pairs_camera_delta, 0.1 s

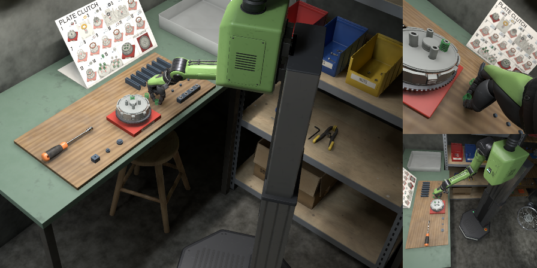R -177 -136 2216, -3 73 69, -78 -44 43, 6, tips 15 31 125, 16 60 126, 6 44 74, -10 40 66. Base. Camera 2317, 4 -73 -69

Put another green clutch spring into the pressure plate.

position x=+0 y=+0 z=+0 grip=-6 thumb thumb_x=+1 thumb_y=+5 thumb_z=-1 index index_x=+1 index_y=-7 index_z=-2 middle middle_x=+0 middle_y=+0 middle_z=-1 ring ring_x=+0 ring_y=+0 ring_z=-1 | base forward=+0 left=+0 turn_left=+0.0
